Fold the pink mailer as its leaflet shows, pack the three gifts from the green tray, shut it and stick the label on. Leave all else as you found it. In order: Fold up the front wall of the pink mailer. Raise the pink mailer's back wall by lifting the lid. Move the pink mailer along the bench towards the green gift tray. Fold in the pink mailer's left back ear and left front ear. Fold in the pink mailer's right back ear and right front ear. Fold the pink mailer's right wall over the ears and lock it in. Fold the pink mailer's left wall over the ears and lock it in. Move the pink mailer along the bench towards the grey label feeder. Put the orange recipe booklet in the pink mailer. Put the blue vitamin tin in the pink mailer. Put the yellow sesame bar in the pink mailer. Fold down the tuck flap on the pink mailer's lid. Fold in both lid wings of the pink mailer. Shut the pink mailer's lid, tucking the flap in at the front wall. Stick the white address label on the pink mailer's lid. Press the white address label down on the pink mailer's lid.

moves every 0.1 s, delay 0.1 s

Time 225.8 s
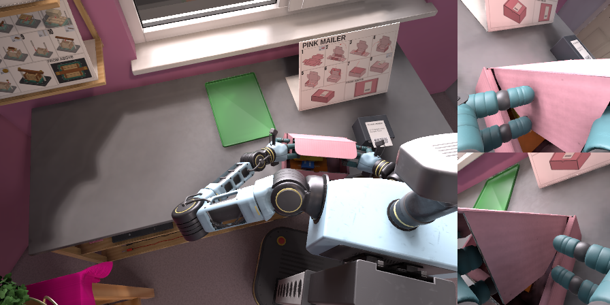C565 R606767371446550567583545533036t519473611i519526610m481526610r481474611e682742274 L557767379573545551568446450003t519512609i519493604m481491606r481511610e472713297

R503496478496485491500
R507493480496485491500
R511492481497484491500
R514490482497484491500
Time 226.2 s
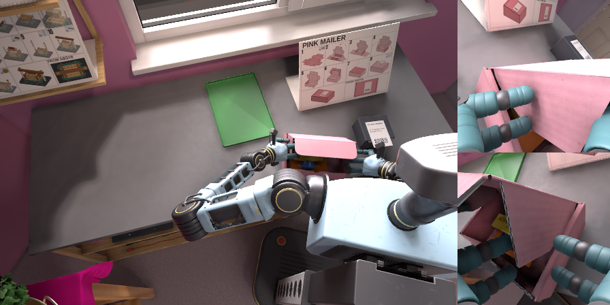C565 R607766364442559556581538545036t519473611i519526611m481526610r481474611e690737277 L557767379573545551568446450003t519512609i519493604m481491606r481511610e472713297

R519486486497483490500
R525481490497482489500t500499501i500502502m500502502r500499501
R529475494497480487500t500494505i500507506m500507506r500494505 Li500504498m500501502
R530470497496479486500
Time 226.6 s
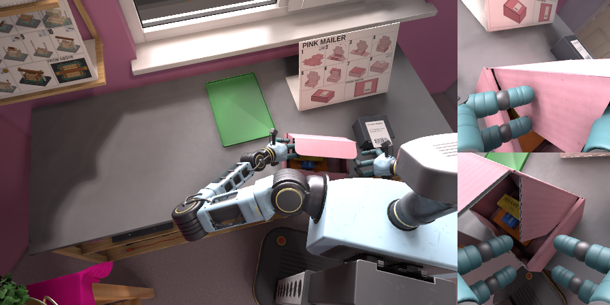C565 R615760359440568541574529560040t519472612i519528612m481528612r481472612e701725283 L557767379573545551568446450003t519512609i519493604m481491606r481511610e472713297

R523458500497476482500r500495504
R513446503498473478500
R493444506500472473500
R473451508502472469500
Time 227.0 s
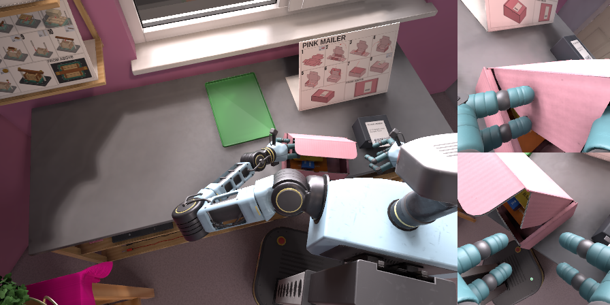C565 R620748360446580526563518576049t519468616i519533616m481533616r481468616e704719291 L557767379573545551568446450003t519512609i519493604m481491606r481511610e472713297

R455463509504474467500
R444472510505475467500
R438482510507477469500e425466586
R434493510508479471500e425453572
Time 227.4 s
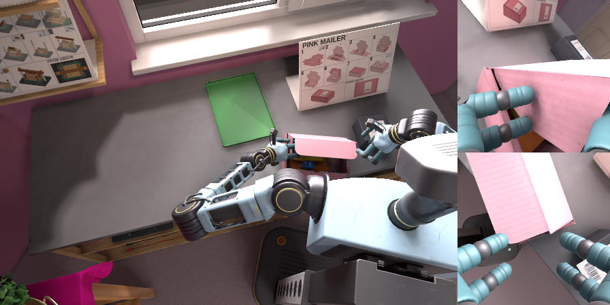C565 R607737363471594516540497592049t519468616i519533616m481533616r481468616e690716321 L557767379573545551568446450003t519512609i519493604m481491606r481511610e472713297

R433501510509480473500e422449557
R433505509509481475500e419447543
R448505507508485481500e436459526
R469503504e459473513
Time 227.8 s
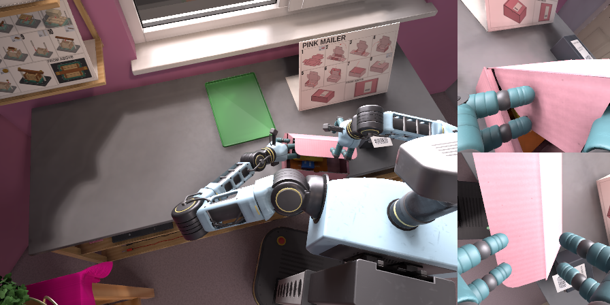C565 R586737367497598521514480597049t519468616i519533616m481533616r481468616e665701342 L557767379573545551568447450003t519512609i519493604m481491606r481511610e472713297

R488501501503496496500
hold
hold
hold
